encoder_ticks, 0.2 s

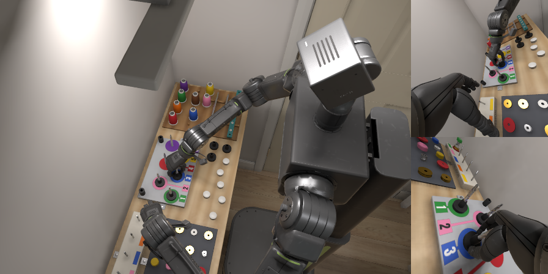R joints 28 30 -62 92 26 -46 22, 475 -62 38, 0 0 -100, 81 59 0, 17, tips 13 19 104, 13 59 105, 5 38 55, -8 34 49, -18 33 45. L joints 18 47 -26 115 63 -69 -19, 452 188 196, 0 0 -100, -57 82 0, 81, tips 13 10 103, 18 -89 104, 3 -89 105, -11 -90 102, -24 -88 86. Torso joints 818. Base. Camera 236 504 1201, 12 -54 -83, -98 -21 0
2371,2394,1337,3096,2347,1519,2299,17,13,19,104,13,59,105,5,38,55,-8,34,49,-18,33,45,2247,2585,1758,3359,2770,1259,1831,81,13,10,103,18,-89,104,3,-89,105,-11,-90,102,-24,-88,86,818,0,0,2048

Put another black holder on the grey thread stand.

2373,2398,1339,3108,2347,1509,2302,18,13,19,104,13,60,105,5,36,64,-8,34,52,-18,34,47,2247,2585,1758,3359,2770,1259,1831,81,13,10,103,18,-89,104,3,-89,105,-11,-90,102,-24,-88,86,818,0,0,2048
